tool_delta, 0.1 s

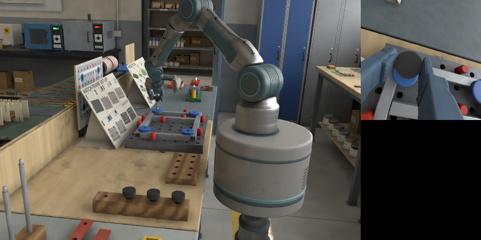R -93 451 1783, 11 75 66, 99 -2 -14, 38. Base. Camera 598, 1 31 95, 100 -2 0

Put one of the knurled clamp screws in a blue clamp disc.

R493500505500506500491 B500500500
